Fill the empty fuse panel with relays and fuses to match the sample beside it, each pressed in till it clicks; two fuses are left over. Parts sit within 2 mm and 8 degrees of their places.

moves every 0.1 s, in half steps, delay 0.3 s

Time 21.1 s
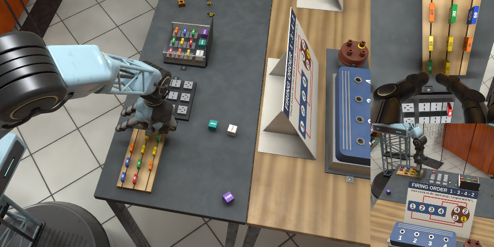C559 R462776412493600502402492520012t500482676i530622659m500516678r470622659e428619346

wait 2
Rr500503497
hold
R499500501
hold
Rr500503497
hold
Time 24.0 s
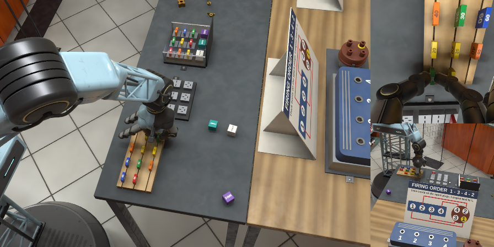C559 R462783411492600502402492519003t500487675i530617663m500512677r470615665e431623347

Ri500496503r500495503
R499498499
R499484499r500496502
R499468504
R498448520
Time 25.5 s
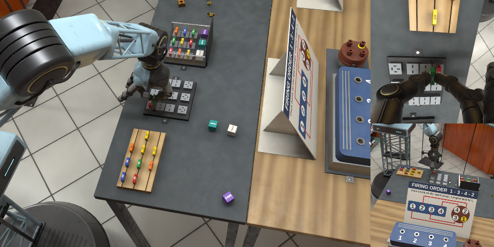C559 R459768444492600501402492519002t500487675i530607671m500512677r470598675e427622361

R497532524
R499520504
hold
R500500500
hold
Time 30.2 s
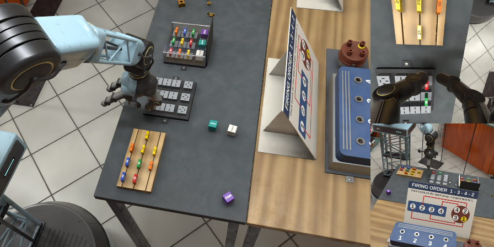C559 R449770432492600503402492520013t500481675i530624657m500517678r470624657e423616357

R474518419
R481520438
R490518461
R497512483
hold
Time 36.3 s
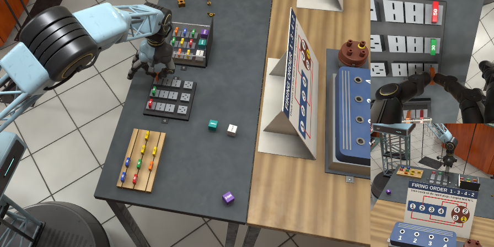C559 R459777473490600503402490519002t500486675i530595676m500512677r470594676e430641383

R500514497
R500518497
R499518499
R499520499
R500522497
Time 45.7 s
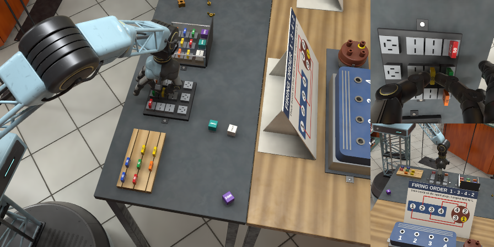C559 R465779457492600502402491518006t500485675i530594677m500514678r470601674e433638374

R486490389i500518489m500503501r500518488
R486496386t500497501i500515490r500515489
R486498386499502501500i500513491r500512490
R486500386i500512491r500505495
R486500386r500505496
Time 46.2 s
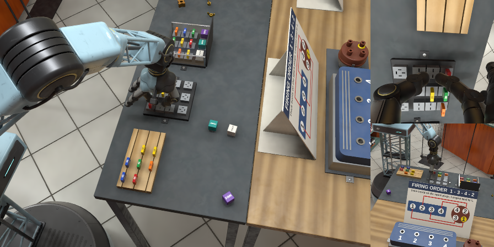C559 R463773437492600502402492518010t500482675i530608670m500516677r470611668e430625359

R486502386i500504496
R486502386
R486506392497502500500r500505496
R488510404i500504496r500504496
R490518431i500503497r500503497
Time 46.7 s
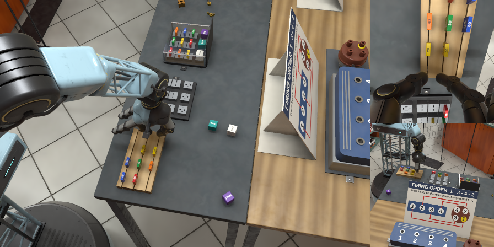C559 R459773407492600502402492519013t500481676i530623659m500517678r470620661e426616341

R495520455
R498514479
Ri500503497
hold
Ri500503497
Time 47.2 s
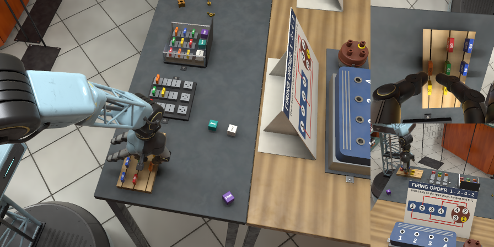C559 R457776386492600502402492520013t500480676i530621661m500517678r470624657e423613330

Ri500503497
R500506500i500503497
R501512501500498500500i500503497
R501520501i500503497
R500522500500498500500
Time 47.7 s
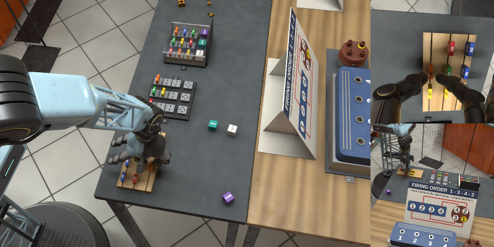C559 R457777385492600501402492520013t500480676i530618663m500517678r470625657e424613330

R500518500i500505496
R501510499i500506495
hold
R500502500i500505496
Rt500502500i500506494m500498500
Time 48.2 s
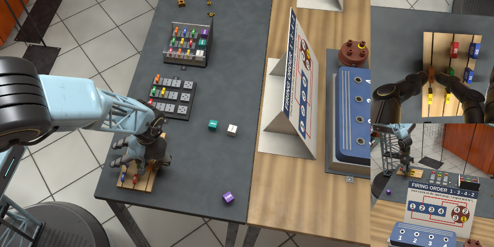C559 R457782385492600501402492519013t500480676i530616665m500517678r470625657e426616331

Rt500505500m500495500
Rt500505500
Rt500505500i500502498m500495500
Rt500501499m500498499
Rt500509496i500498502m500486494r500496503
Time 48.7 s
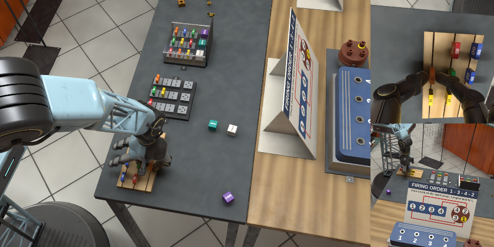C559 R457783385492600501402492519012t500481676i530622659m500516678r470625657e427617331

Rt500516492i500495504m500474487r500493506
Rt500522489i500493506m500467481r500493506
Ri500492506m500468482r500492506
Ri500492506r500492506
Rt500521490i500492506r500492506
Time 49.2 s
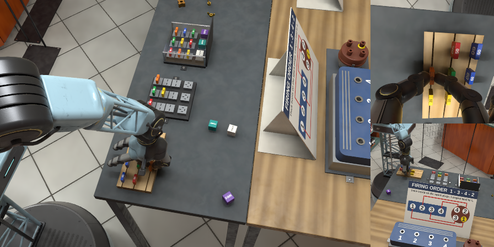C559 R457783385492600501402492519004t500485676i530623658m500512678r470622659e427617331

Ri500492505r500492505
Ri500492505r500492505
R499496499i500492505r500492505
R499484499i500492504r500492505
R500468503i500492504r500492504
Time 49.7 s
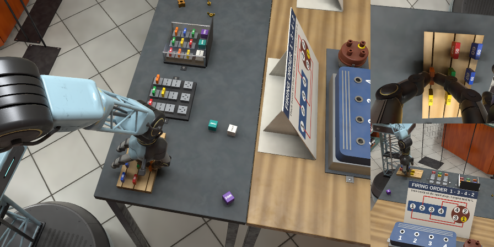C559 R457783385492600501402492519002t500486675i530611667m500511677r470610668e427617331

R502450518i500493504r500494503
R504440539
R507448569501500501500i500496503r500496502e486484527
R508464592e499500545
R510482604
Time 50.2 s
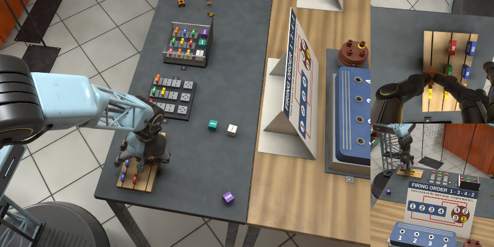C559 R457776386492600501402492519002t500486675i530600673m500511677r470598675e424613330

R511492606
R511496606
R510500607501500501500
R510504607
R511508603
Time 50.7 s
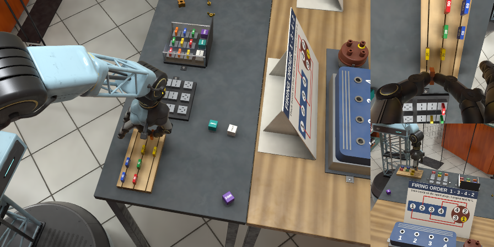C559 R459768406492600502402491519002t500486675i530596676m500511677r470595676e424613341

R509516596
R509526582
R506532552
R502530524
R500518506
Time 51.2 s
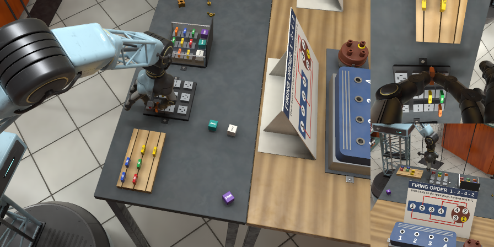C559 R462770436490600502402490519002t500486675i530596676m500511677r470595676e429624358

hold
hold
hold
R499500499
R499504499
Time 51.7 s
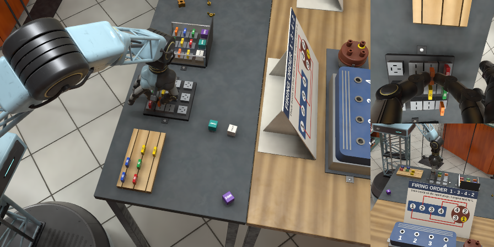C559 R463776444491600502402491519002t500486675i530596676m500511677r470595677e431630364

R499508499
R500510500
R500510500
R500510500
R499510499
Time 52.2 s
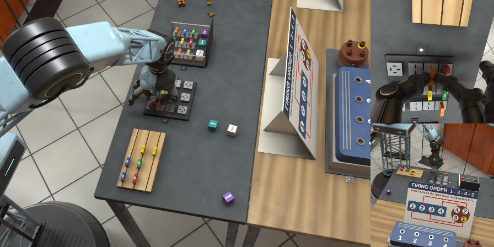C559 R462776444491600502402491519002t500486675i530596676m500511677r470595677e431630364

R499512499
R500516500
R500516500
R499516499500502500500
R499520499
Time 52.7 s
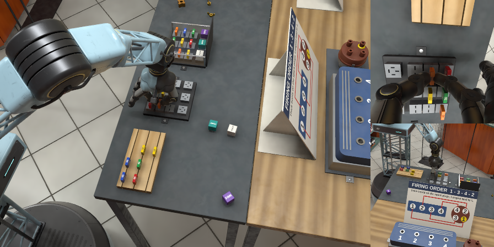C559 R462779444491600502402491519002t500486675i530596676m500511677r470595677e432631365

R499522499
R500518500
hold
hold
R499508499
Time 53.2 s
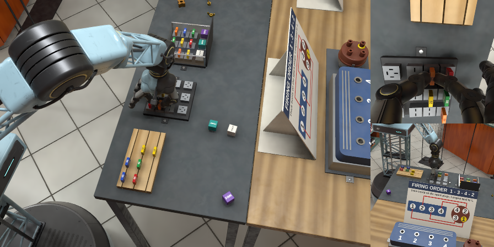C559 R463781444491600502402491519002t500486675i530596676m500512677r470595677e433633366

R499502499t500516493i500499500m500475488
R500500500t500505498m500491497
R501496499t500500499i500501500m500499500
R498484496t500499500i500501500m500501500
R494470486
R480464457t500500499m500500499
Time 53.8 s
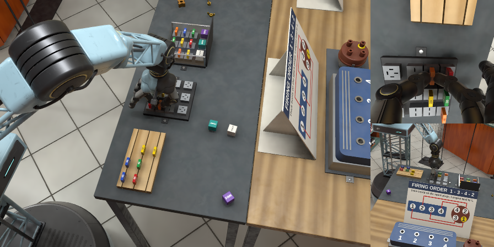C559 R463781444491600502402491519003t500486675i530595676m500512677r470595677e433632365

R466472428t500498500i500503498m500502500r500504498
R458484407i500515491m500503500r500516491
R454490400t500497501i500521487m500503501r500520488
R451494397i500519488r500520487
R449498396t500498501i500514490m500502500r500515489
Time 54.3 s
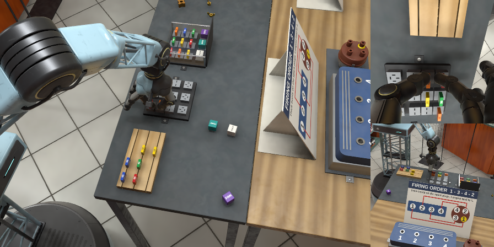C559 R459775436492600502402491519006t500484675i530596676m500513677r470595676e429624359

R451502394497500500500i500510492r500511492
R452504396m500501500r500507494
R454506403t500499500
R458510412e476474473
R471516435i500501499r500505496e488486486
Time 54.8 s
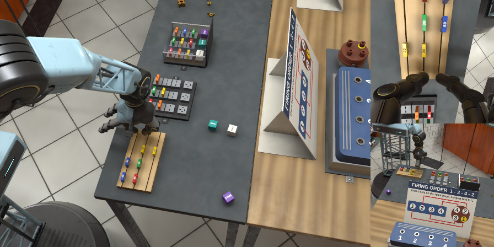C559 R446773409492600502402492519012t500482676i530620661m500517678r470621660e421612345

R482518461r500505496e500498494
R492514482e504504498
R497506494499502499500e501502501
Re500500503
R500500500500500500500
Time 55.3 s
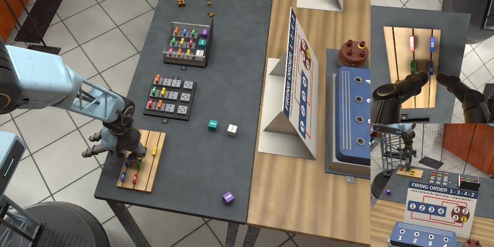C559 R437777389492600502402492519013t500481676i530624657m500517678r470622659e417606338

hold
hold
R500506500
R501512499500498500500
R501520499
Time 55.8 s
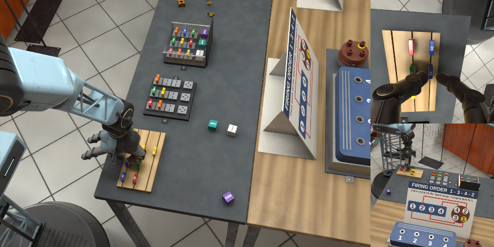C559 R437777388492600502402492520013t500481676i530624657m500517678r470625657e417607338

R501522499
R500518500
R501512499
hold
hold
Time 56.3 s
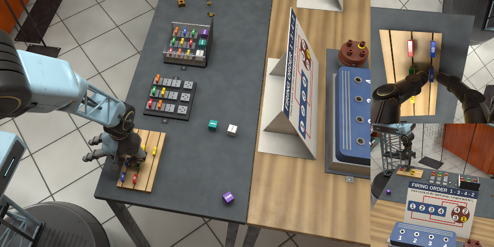C559 R437781388492600502402492519013t500481676i530624657m500517678r470625657e420609339

hold
Rt500503500m500496500
Rt500505500m500495500
Rm500495500
Rt500505500m500495500
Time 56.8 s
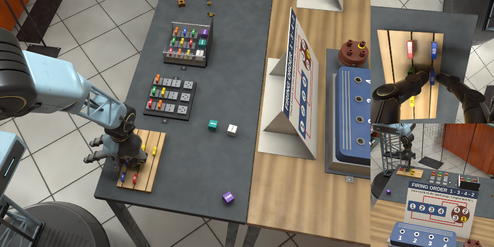C559 R437783388492600502402492519013t500481676i530624657m500517678r470625657e421610340

Rt500503499m500494498
Rt500511495i500495505m500481491r500497503
Rt500519490i500493506m500470483r500493506
Rt500521489i500493506m500467481r500492506
Rt500521490i500492506m500467482r500492506
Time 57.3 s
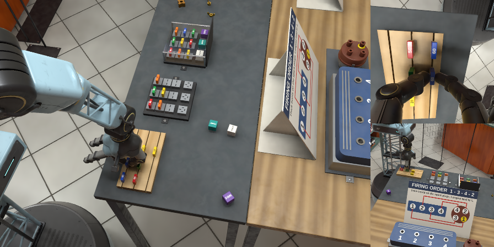C559 R437783388492600502402492519006t500485676i530624657m500513679r470625657e421610340

Ri500492506r500492506
Ri500492506r500492505
Ri500492505r500492505
Ri500492505r500492505
R500490500i500493504r500492505
